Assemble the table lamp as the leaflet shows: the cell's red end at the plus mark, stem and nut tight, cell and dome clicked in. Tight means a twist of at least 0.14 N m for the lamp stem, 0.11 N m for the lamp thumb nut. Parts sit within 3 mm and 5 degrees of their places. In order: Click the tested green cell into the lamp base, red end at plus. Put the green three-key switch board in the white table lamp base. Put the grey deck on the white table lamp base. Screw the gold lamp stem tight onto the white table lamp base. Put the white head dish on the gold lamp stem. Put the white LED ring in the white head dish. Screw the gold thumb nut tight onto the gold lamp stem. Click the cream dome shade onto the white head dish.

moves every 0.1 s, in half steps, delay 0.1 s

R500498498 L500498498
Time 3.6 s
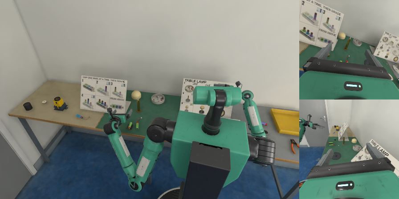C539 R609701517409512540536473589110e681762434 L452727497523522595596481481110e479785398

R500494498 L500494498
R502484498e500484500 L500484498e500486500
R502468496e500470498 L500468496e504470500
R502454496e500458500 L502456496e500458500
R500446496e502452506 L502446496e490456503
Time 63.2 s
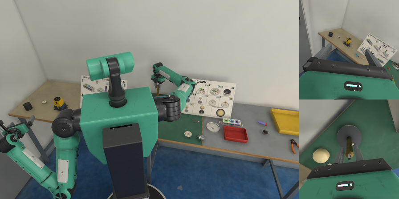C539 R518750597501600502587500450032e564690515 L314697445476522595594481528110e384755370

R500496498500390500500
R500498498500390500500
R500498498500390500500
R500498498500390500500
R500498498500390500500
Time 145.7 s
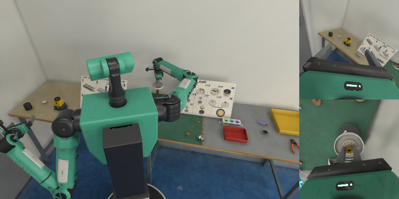C539 R518738597500600503498497600023e567679516 L314697445476522595594481528110e384755370

R500502496500606500500
R500502496500606500500
R500502496498604502500
R500502496498604502500e496500502
R500502496500606500500
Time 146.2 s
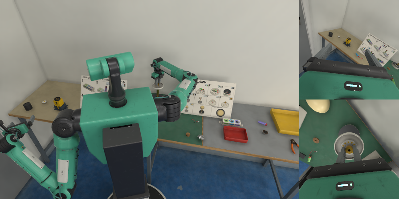C539 R518739597499600503587499550023e567680516 L314697445476522595594481528110e384755370

R500502496500606500500
R500502496500606500500
R500502496498604500500
R500502496498606502500
R500502496500606502500
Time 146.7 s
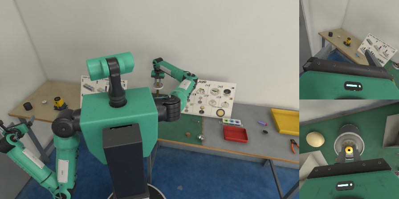C539 R518739597500600503590501456022e567681516 L314697445476522595594481528110e384755370

R500502496500606500500
R500502496500606500500
R500502496500604502500
R500502496498604502500
R500502496498606502500
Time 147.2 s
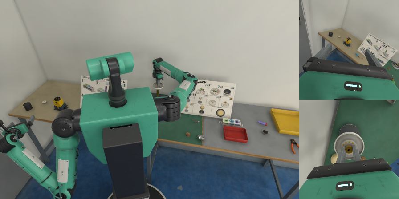C539 R518739597500600503524503403022e566683515 L314697445476522595594481528110e384755370

R500502496500606500500
R500502496500606500500
R500502496498598502500
R500502496498562502500
R500502496500524500500
